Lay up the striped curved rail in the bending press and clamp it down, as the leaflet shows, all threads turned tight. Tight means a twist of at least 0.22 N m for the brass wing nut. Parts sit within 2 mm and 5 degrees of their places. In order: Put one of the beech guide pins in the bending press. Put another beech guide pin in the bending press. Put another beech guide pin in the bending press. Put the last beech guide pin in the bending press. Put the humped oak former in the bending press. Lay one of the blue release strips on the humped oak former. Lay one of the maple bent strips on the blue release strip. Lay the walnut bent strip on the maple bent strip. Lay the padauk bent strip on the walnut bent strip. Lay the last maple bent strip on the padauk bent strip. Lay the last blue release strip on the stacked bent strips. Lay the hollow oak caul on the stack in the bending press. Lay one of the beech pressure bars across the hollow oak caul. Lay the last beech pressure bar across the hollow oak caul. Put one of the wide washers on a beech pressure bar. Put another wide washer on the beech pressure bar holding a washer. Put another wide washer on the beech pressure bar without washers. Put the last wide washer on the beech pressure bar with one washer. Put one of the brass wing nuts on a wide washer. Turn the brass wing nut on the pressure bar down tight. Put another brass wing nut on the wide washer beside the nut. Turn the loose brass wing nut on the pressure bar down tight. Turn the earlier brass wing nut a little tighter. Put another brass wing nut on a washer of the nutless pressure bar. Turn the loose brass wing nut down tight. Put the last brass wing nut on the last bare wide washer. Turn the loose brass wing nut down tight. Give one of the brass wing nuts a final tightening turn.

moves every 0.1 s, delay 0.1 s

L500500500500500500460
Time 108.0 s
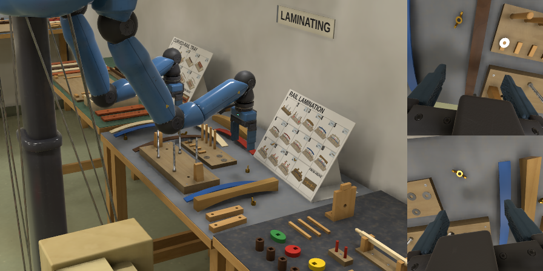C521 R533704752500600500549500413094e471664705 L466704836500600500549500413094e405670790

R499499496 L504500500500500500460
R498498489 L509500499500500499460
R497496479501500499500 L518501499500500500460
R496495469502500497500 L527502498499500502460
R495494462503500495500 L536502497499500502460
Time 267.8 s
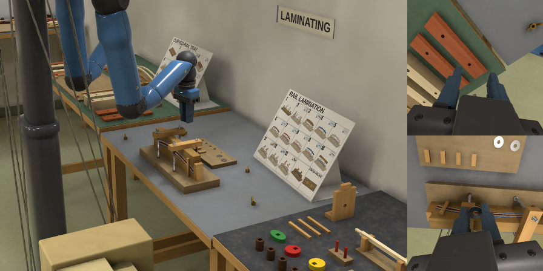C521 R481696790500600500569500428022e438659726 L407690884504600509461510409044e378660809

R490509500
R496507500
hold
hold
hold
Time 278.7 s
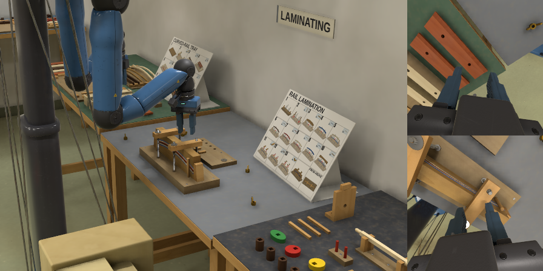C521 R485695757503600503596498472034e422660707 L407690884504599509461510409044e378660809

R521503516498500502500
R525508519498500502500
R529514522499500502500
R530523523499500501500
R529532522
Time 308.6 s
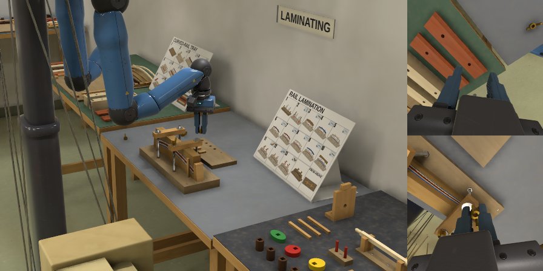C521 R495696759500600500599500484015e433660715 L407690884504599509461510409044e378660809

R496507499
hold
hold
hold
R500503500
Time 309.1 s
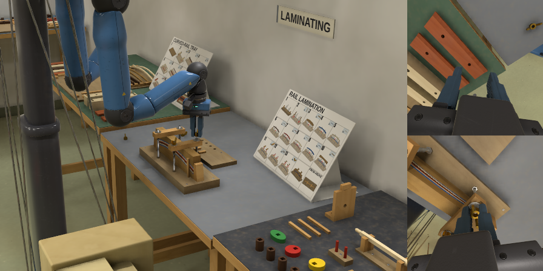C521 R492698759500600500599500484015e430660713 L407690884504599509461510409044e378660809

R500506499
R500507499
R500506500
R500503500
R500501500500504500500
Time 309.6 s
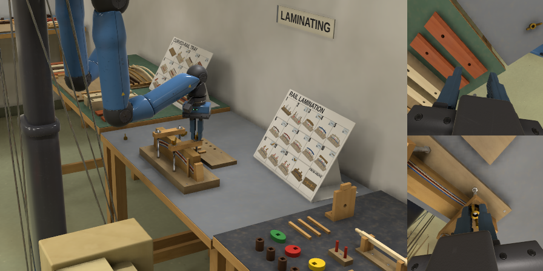C521 R492701759500600500599500484015e430660712 L407690884504599509461510409044e378660809

R500501500500520500500
R500501500500536500500
R500501500500544500500
R501501500500546500500
R501501500500546500500
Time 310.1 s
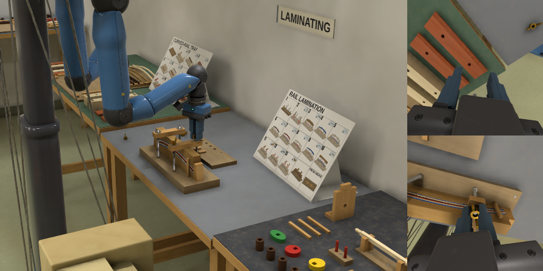C521 R492701759500600500569500428015e430660712 L407690884504599509461510409044e378660809

R501501500500542499500
R501501500500526500500
R501501500500509500500
hold
hold
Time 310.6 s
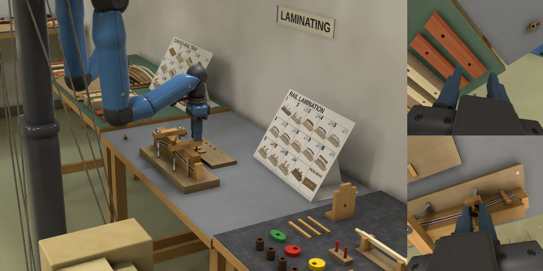C521 R492701759500600500535500406015e430661712 L407690884504599509461510409044e378660809

R501501500500501500521
hold
hold
hold
hold
hold
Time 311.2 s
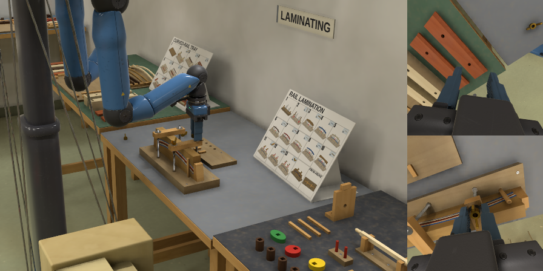C521 R492701759500600500535500406035e430661712 L407690884504599509461510409044e378660809

hold
hold
R499497500
R500491500
R508490500500498500500
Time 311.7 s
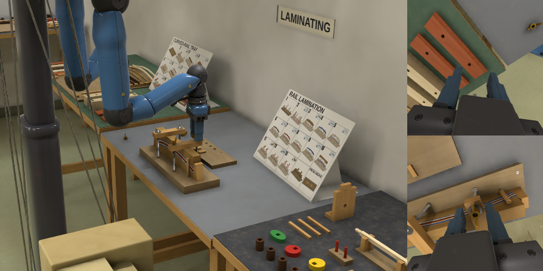C521 R492700759500600500535500406036e430660713 L407690884504599509461510409044e378660809

R520495499500496500500
R524500494500495500500
R518501487500494500500
R505500482500494500500
R491499480500494499500
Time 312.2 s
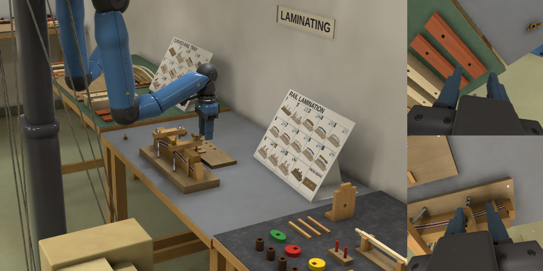C521 R501699754500600500544501410036e434660715 L407690884504600509461510409044e378660809

R480500482500494499500
R474500487499494500500
R475500497499494501500
R482500510500494500500
R494500519500494500500
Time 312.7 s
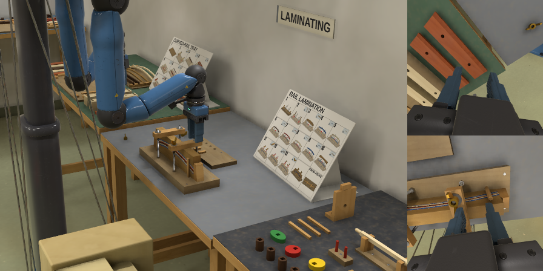C521 R490698750501600500552500415035e425660709 L407690884504599509461510409044e378660809

R507500523500494501500
R519500522500494501500
R526500518501494500500
R526500508501494500500
R520500494500494500500
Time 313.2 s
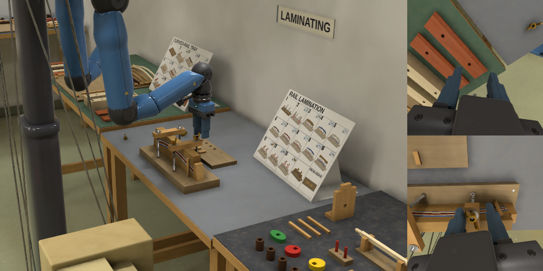C521 R498699760500600500562500422036e433660715 L407690884504599509461510409044e378660809

R510499483500495499500
R497499477500495499500
R486500477500494500500
R479500481500494500500
R476500491500494500500
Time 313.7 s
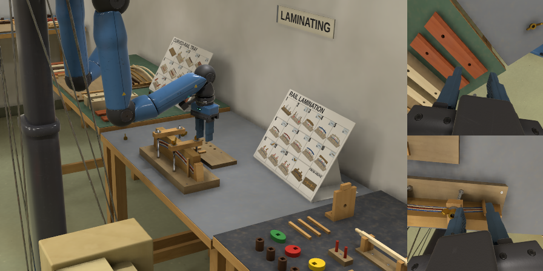C521 R497699750500600501571500430036e429661712 L407690884504600509461510409044e378660809

R480500505499494500500
R489501516499494500500
R500501524500494501500
R512500526500494501500
R520500524501494500500
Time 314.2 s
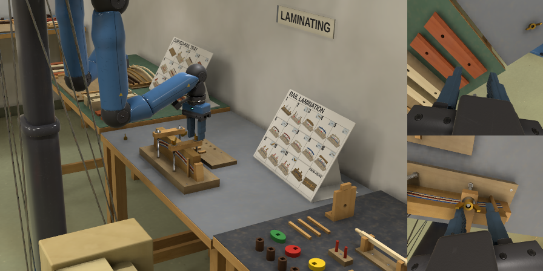C521 R492699756500600500578500437036e428661711 L407690884504599509461510409044e378660809

R523500515501494500500
R521500500500494500500
R514499487500494500500
R504499478501494499500
R493500474500494499500
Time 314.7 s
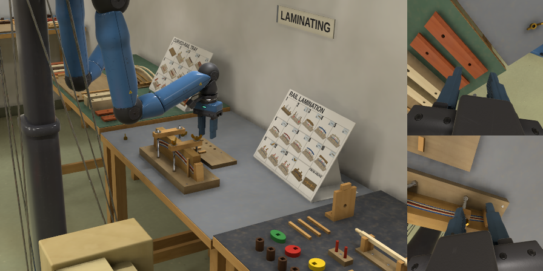C521 R502699758499600500585500447036e437660717 L407690884504600509461510409044e377660809

R484500476500494500500
R480500485500494500500
R480500499500494500500
R485500513499494500500
R494500524499494500500
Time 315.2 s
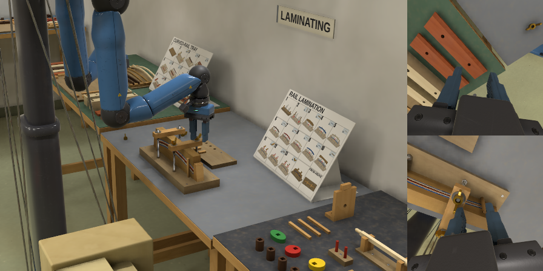C521 R494699751500600500590500457035e428661711 L407690884504599509461510409044e378660809

R504500528500494500500
R513500528501494500500
R518500520500494501500
R521500506500495501500
R517500491501495500500
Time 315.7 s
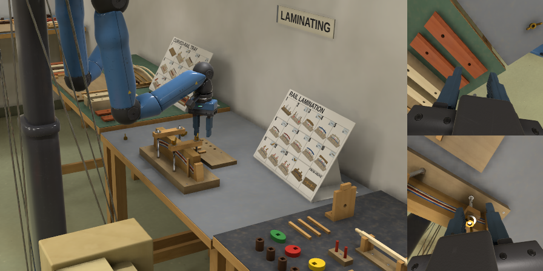C521 R500699763499600500595501469036e437660718 L407690884504600509461510409044e378660809

R509499479501494499500
R499500473500494499500
R492500473500494500500
R485500481499494500500
R480500494499494500500
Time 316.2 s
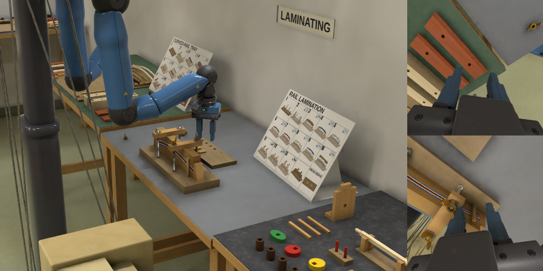C521 R500699752500600501598500479036e433660714 L407690884504600509461510409044e378660809

R482500509500494500500
R488501521500494500500
R492500522500495501509
R494499514
R496501505500500500500
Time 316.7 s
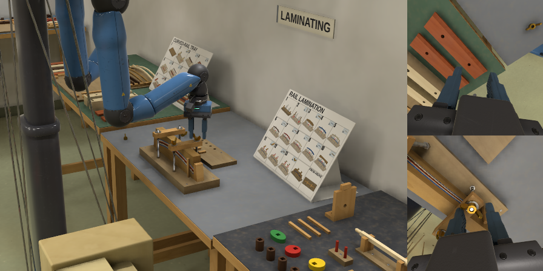C521 R493699759500600500599500489036e430660713 L407690884504599509461510409044e378660809

R498505501
R499506500
R500505499
hold
R500501500
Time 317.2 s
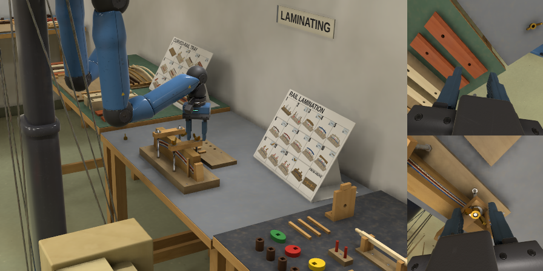C521 R492702759500600500599500488044e429661712 L407690884504599509461510409044e378660809

R500500501500500500460
R500500501500500500460
R500499500500500500460
hold
hold
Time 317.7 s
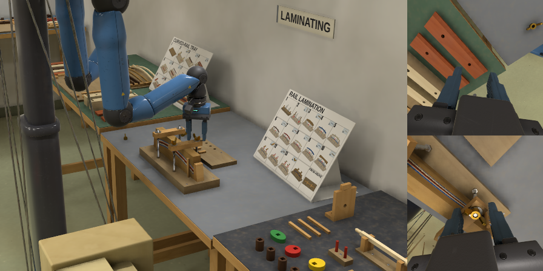C521 R492702759500600500599500488039e429661712 L407690884504600509461510409044e378660809

R500500500500500500469
hold
hold
R500500500500503500500
R500500500500517500500
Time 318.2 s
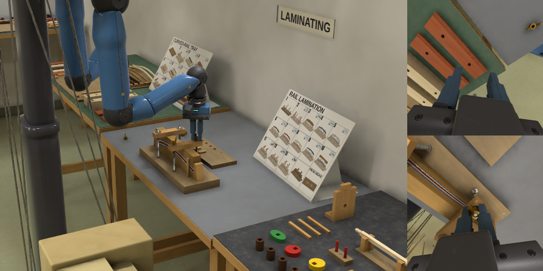C521 R492702759500600500599500487014e429661712 L407690884504599509461510409044e378660809

R500500500500533500500
R500500500500539500500
R500500500500537500500
R500500500500523500500
R500500500500508500500
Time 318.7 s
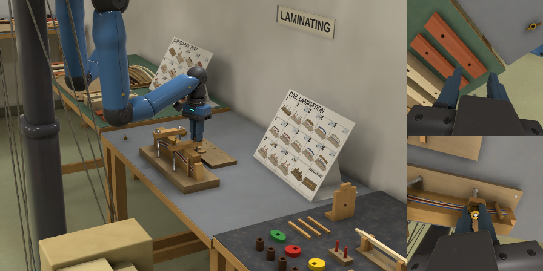C521 R492702759500600500576500435014e429661712 L407690884504599509461510409044e378660809

hold
hold
R500500500500521500500
R500500500500541500500
R500500500500547500500
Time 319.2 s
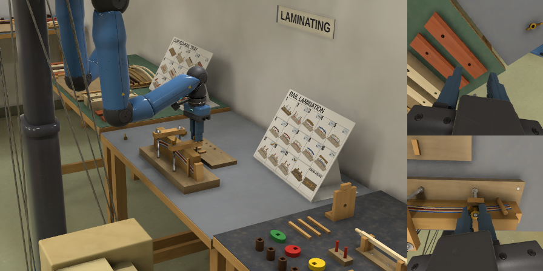C521 R492702759500600500558500419014e430661712 L407690884504599509461510409044e378660809

R500500500500548500500
R500500500500548500500
R500500500500545500500
R500500500500529500500
hold
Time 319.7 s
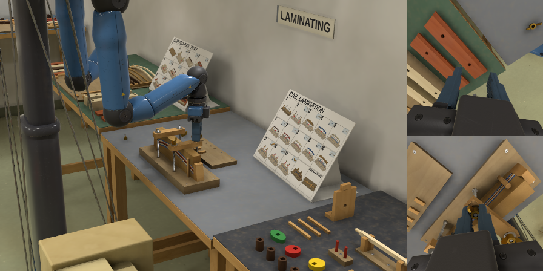C521 R492702759500600500479500402014e430661712 L407690884504599509461510409044e378660809

hold
hold
R500500500500518500500
R500500500500532500500
R500500500500523500500
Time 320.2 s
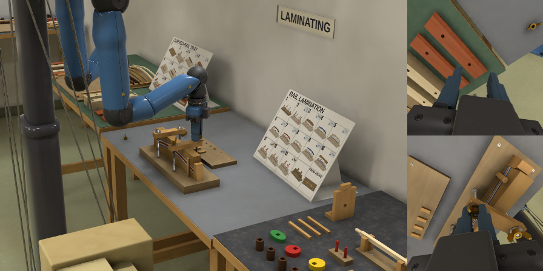C521 R492702759500600500459500409014e430661712 L407690884504599509461510409044e378660809

R500500500500509500500
hold
hold
hold
R500500500501502500530
hold
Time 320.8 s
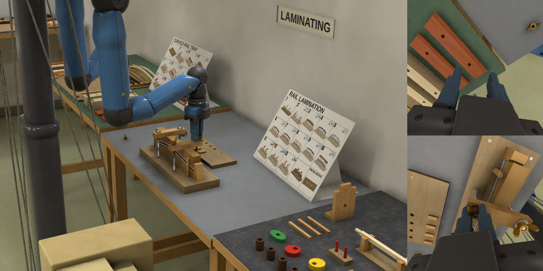C521 R492702759500600500448500415014e430661712 L407690884504599509461510409044e378660809

hold
hold
hold
hold
hold
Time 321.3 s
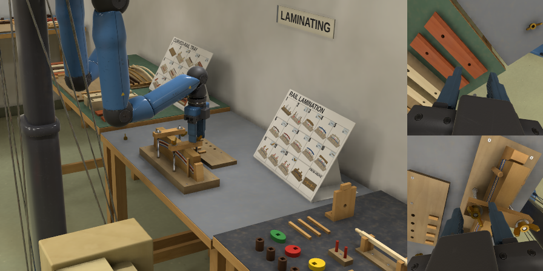C521 R492702759500600500447500415044e429661712 L407690884504599509461510409044e378660809

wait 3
R499492500500498500500
R498485499500496499500
R497484499501492498500
R496485498502489497500
R495487497502486496500
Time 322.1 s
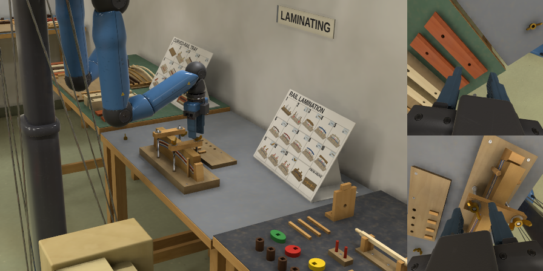C521 R491697759501600501453502412044e429661712 L407690884504600509461510409044e378660809

R494490496502483496500
R493493496501482497500
R493496496500482498500
R493499496499482499500
R493500496499482499500
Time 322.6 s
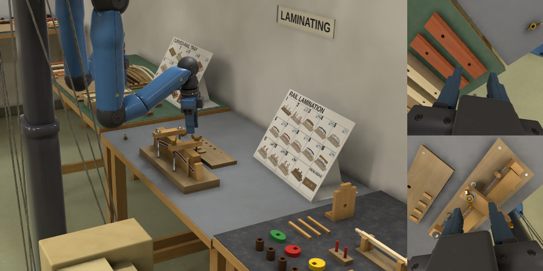C521 R488692757507600505483506402044e424660708 L407690884504599509461510409044e378660809

R492500496499482499500
R492499496498482499500
R492499496498481499500
R492500496499481500500
R493499496499482500500
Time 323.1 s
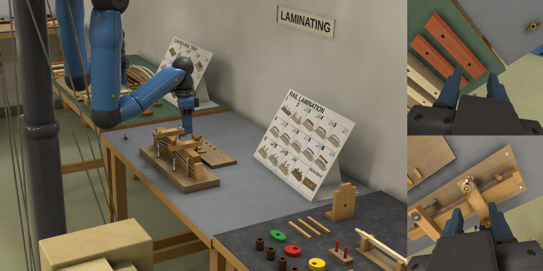C521 R483692754507600505523503403044e420660705 L407690884504599509461510409044e378660809

R493499496499482499500
R492500495499482499500
R492500495498482500500
R492499496498482500500
R492500496499482499500
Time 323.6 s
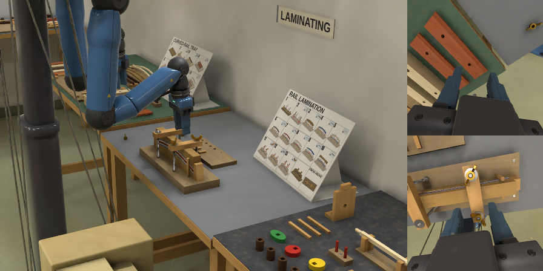C521 R479692752506600505552501415044e417660702 L407690884504599509461510409044e378660809

R492501496499482500500
R492502496498482500500
R492505495498482501500
R493508495497483502500
R493513496497485503500
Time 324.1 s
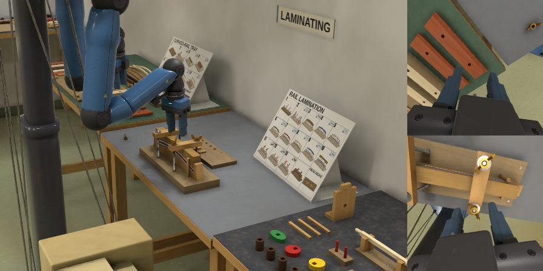C521 R475693749504600503581499441044e413659699 L407690884504599509461510409044e378660809

R494517497498488503500
R496517498498492502500
R498515498499496500500
R499509499
hold
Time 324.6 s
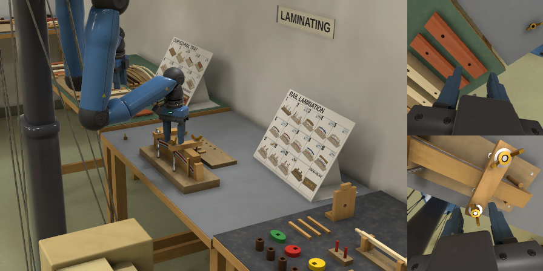C521 R472701748500600500589500455044e412658698 L407690884504599509461510409044e378660809

R500500500500500500500
hold
R501499500500500500460
R501499500500500500460
R500500500500500500460
hold
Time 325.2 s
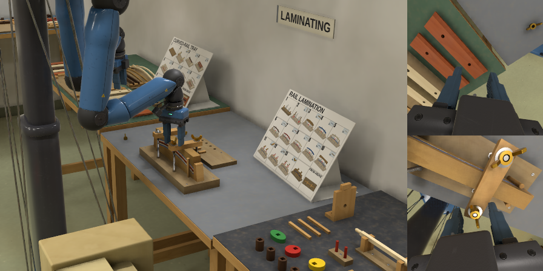C521 R472702748500600500590500455042e412658698 L407690884504599509461510409044e378660809

R499500500500500500466
hold
R500499500
hold
R500499500500503500500
R500499500500518500500
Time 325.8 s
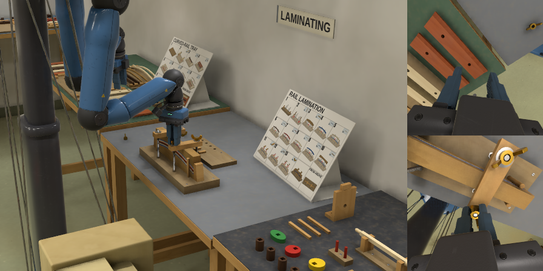C521 R472702748500600500590500455015e412658698 L407690884504599509461510409044e378660809

R500499500500534500500
R500500500500541500500
R500500500500539500500
R500500500500525500500
hold
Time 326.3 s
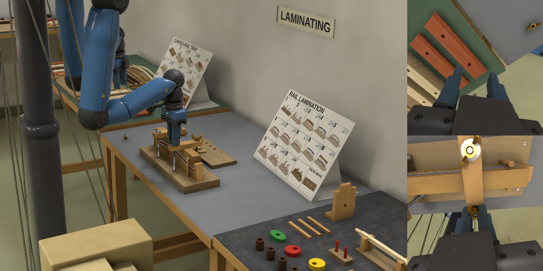C521 R472702748500600500551500414014e412658698 L407690884504599509461510409044e378660809

hold
hold
R500500500501518500500
R500500500501532500500
R500500500500523500500
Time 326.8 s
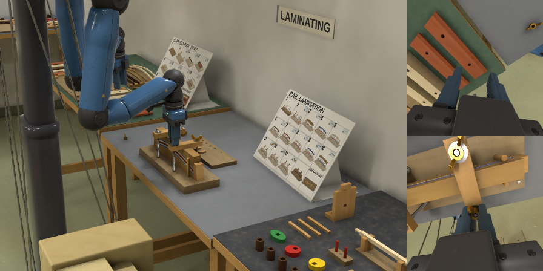C521 R472702748500600500536500407014e412658698 L407690884504599509461510409044e378660809

R500500500500509500500
hold
hold
R500500500500518500500
R500500500500532500500
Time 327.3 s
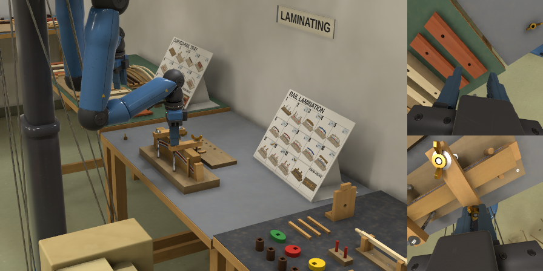C521 R472702748500600500517500401014e412658698 L407690884504599509461510409044e378660809

R500500500500523500500
R500500500500509500500
hold
hold
R500500500500502500530
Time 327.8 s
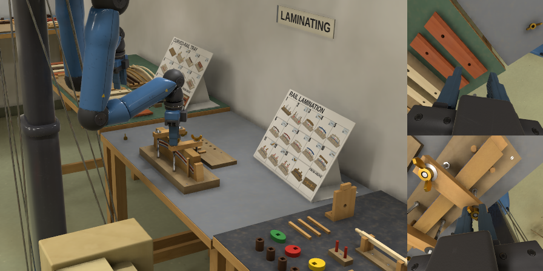C521 R472702748500600500488500401014e412658698 L407690884504599509461510409044e378660809

hold
hold
hold
hold
hold
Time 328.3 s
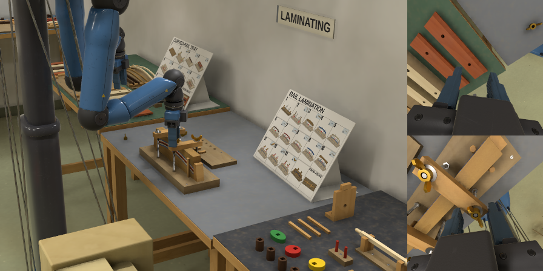C521 R472702748500600500486500401044e412658698 L407690884504599509461510409044e378660809

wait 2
R500491499 L506503497499499500488
R501483498 L514507494498497500500
R504481497502500498500 L521510491496495501500
R506481494503500497500 L525513489495494501500
R508486489502500497500 L529514488495493501500
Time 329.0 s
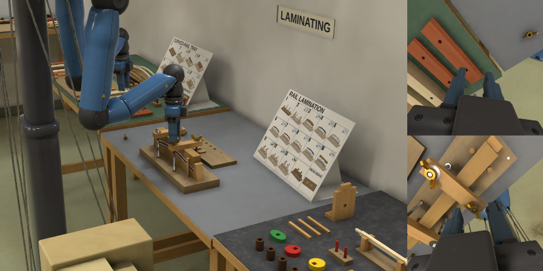C521 R473696747501600501486501401044e412658698 L412693882503600506465506407032e378660810

R511492485 L533516486496492502500
R517495476500500498500 L539519484497491501500
R524497467499500498500 L544521483499490500500
R528499461 L545522483500490499500
R531499458499500498500 L545522482500490499500
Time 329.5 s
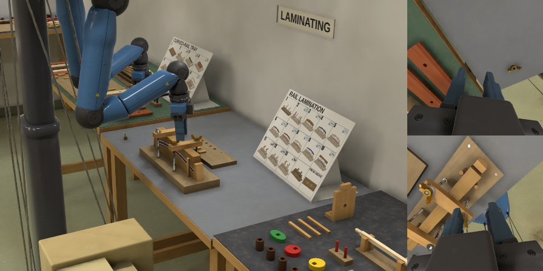C521 R481691736505600503486504401044e409658702 L432703873500600500481500402032e382660813

R532498456498501497500 L546522482500489499500
R532498455497501497500 L546522483500489499500
R531499455497500498500 L546522483500490499500
R531499456497500498500 L545522483500490499500
R529499459 L542520484500490499500
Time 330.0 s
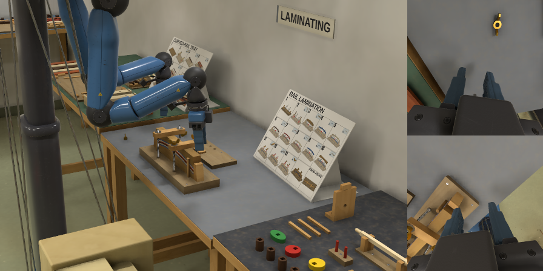C521 R500691709509600501486502401044e421660711 L460717862500600500503500400032e395658818

R525499464 L537517487500491499500
R518499474498500500500 L526512491500494499500
R511499484 L516507494500497499500
R505499493 L507503497
R501499498
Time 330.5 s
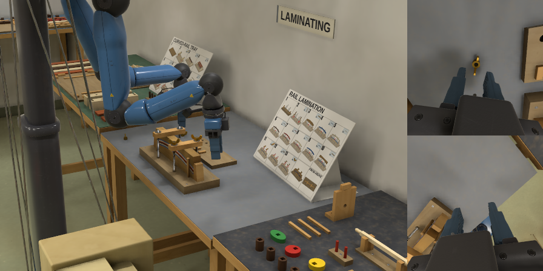C521 R510690695509600499486500401044e431660710 L475724856500600500514500401032e404655820

R499499500
L500499501500499500500
hold
hold
L500506500
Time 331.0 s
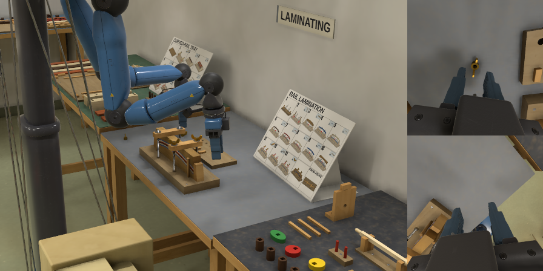C521 R510690694510600498486499401044e431660710 L476724856500600500515500401032e405655820

L500513500
L499519500
L500522500
L500518500
L500512500
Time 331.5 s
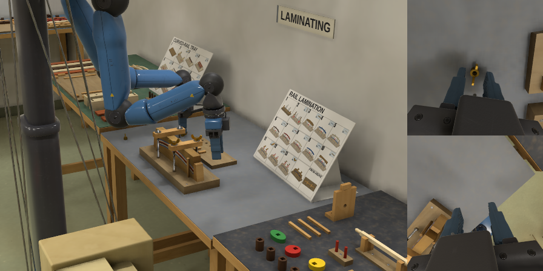C521 R510690694510599498486499401044e431660710 L475733856500600500515500401032e406654821

L500506500
hold
hold
L499499500500500500468
hold
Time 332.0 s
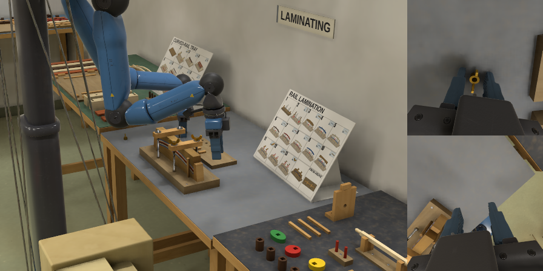C521 R510690694510600498486499401044e431660710 L476736856500600500515500401032e407654821

L500500500
hold
hold
hold
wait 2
L500492498
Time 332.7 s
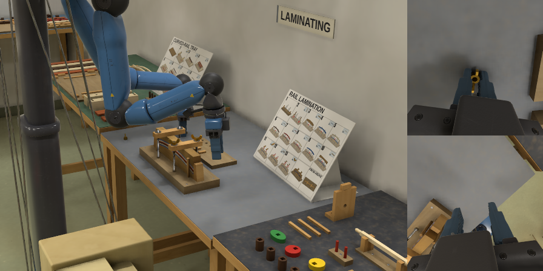C521 R510690694510600498486499401044e431660710 L475736856500600500515500401015e407654821

L499484495
L496479486499501500500
L494475477499503500500
L491473466500504500500
L489473458500504501500
